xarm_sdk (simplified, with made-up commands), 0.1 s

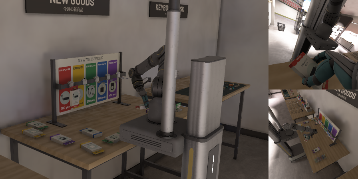R 302 -240 115, -30 -16 -94, -62 78 7, 52, tips 13 6 105, 17 71 105, 3 71 105. Base. Camera -682 1275 622, 57 -79 -22, -81 -59 3
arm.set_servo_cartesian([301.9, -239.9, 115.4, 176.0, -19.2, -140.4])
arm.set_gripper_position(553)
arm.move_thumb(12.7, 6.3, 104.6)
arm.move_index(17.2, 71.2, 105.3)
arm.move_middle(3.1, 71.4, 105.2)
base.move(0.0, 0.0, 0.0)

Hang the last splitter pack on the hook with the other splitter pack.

arm.set_servo_cartesian([308.0, -218.5, 125.9, 173.5, -27.9, -155.4])
arm.set_gripper_position(397)
arm.move_thumb(13.5, 21.2, 103.5)
arm.move_index(16.9, 61.8, 104.6)
arm.move_middle(3.4, 64.9, 104.3)
